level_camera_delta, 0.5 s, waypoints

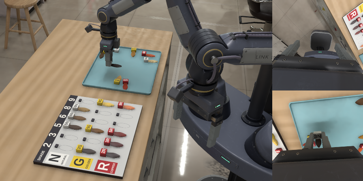R -88 824 1317, 0 100 0, 19 0 98, 23. L 163 595 656, 0 100 0, -59 0 81, 110. Camera 1748, 2 59 80, 100 -3 0

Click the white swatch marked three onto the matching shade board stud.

R430500305500500501477 L500500500500500500500
